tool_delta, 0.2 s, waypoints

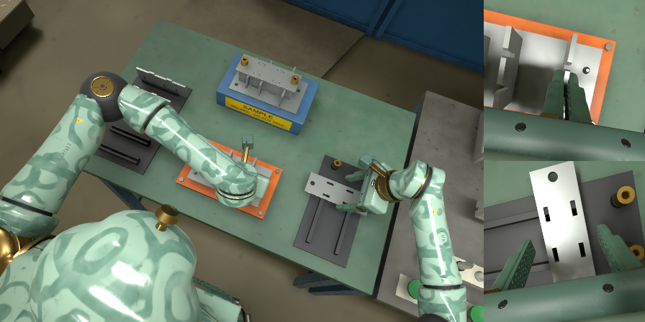R 312 804 246, -39 91 16, 39 0 92, 76. L 59 790 281, 18 90 39, 92 -1 -39, 4. Base. Camera 859, 5 92 38, 100 -5 0

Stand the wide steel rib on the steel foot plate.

R500500500500500500500 L499500501501500500513
